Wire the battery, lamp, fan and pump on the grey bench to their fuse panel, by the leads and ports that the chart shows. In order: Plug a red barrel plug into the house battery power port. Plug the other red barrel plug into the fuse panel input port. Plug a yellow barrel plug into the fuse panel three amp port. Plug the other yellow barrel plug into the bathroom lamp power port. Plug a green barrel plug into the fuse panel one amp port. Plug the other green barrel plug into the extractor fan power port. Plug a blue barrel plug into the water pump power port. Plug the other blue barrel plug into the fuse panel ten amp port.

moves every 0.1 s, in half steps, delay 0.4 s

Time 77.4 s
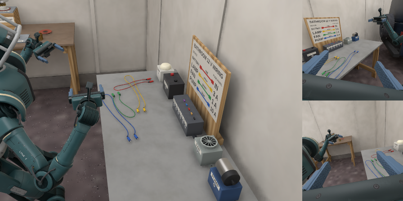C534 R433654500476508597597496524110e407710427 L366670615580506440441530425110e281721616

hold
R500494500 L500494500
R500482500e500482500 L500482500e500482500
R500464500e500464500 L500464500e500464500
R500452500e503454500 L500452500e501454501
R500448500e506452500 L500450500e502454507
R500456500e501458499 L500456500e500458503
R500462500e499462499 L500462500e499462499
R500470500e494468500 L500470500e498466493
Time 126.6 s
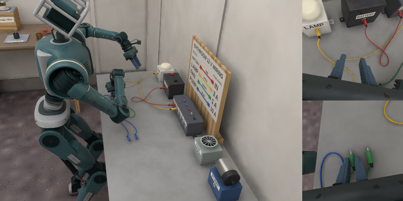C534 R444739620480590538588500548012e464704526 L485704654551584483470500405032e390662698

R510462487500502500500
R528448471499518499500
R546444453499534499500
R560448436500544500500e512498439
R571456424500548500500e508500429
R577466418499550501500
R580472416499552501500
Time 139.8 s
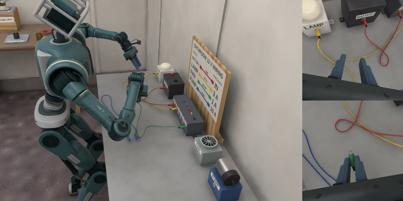C534 R487719574503590544600500493011e468696482 L485704654552584483470500405032e390662698

R560498399500546500500
R560498399499546501500
R561500397499544501500
R561502397499544499500
R560504399499544499500
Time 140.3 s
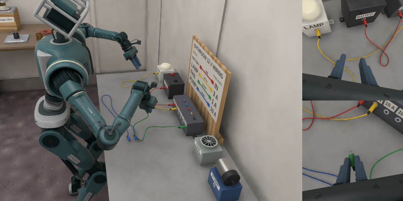C534 R503717546520590539588500453011e459689461 L485704654552584483470500405032e390662698

R562504399500544500500
R564508400500546500500
R565510402499546499500
R565514404499542499500
R567520411500534500500
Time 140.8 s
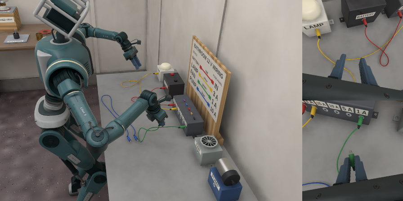C534 R519717519534590527561501421011e451681450 L485704654552584483470500405032e390662698

R566526424500522500500
R559530448499510499500
R551532468
R538532487499500499500
R527526498
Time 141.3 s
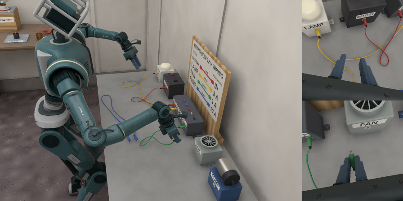C534 R537721493541590512526501404011e450680449 L485704654552584483470500405032e390662698

R513516504
hold
R501500501
hold
hold
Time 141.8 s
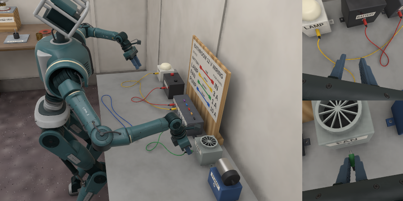C534 R550729484542590510522500402011e456683455 L485704654551584483470500405032e390662698

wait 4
R501498501
hold
R500500500
hold
R501502501
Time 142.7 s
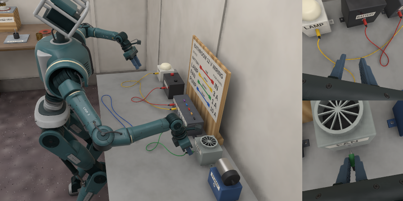C534 R550729485542590510522500402011e456684455 L485704654551584483470500405032e390662698

R504502501
R509502503
R510502501
R510502501
R510500501
R510498501
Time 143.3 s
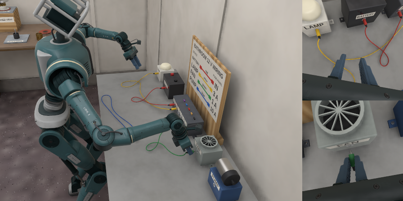C534 R551729485542590510522500402011e457684456 L485704654551584483470500405032e390662698

R510500501
R511502503
R511502503
R514502503
R517502503
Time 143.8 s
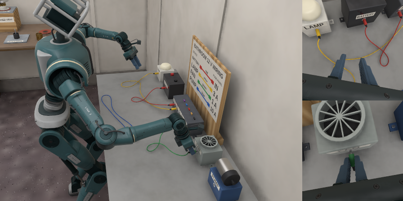C534 R554729485542590510522500402011e459684458 L485704654552584483470500405032e390662698

R518502504
hold
hold
R503502500
R496502499
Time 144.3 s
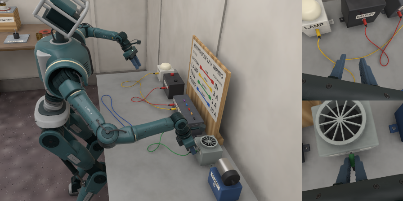C534 R555729486541591509522500402011e461684460 L485704654552584483470500405032e390662698

hold
R494502500
hold
hold
R500500500500500500500
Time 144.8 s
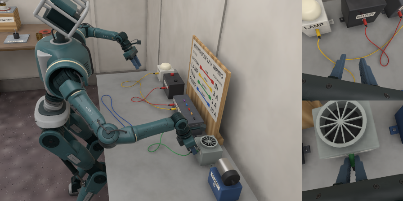C534 R556729486542590510522500402011e460684459 L485705654551584483470500405032e390662698

hold
hold
hold
R499500499500500500512
hold
hold
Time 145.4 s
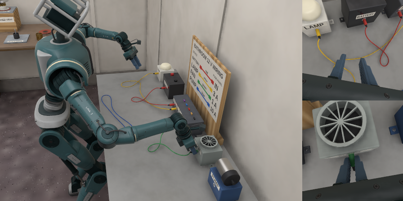C534 R556730486543590510522500402011e460684459 L485704654551584483470500405032e390662698

hold
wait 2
R490484499500500503509
R479466499500502503500
R465448505499512501500
R451442516499524501500
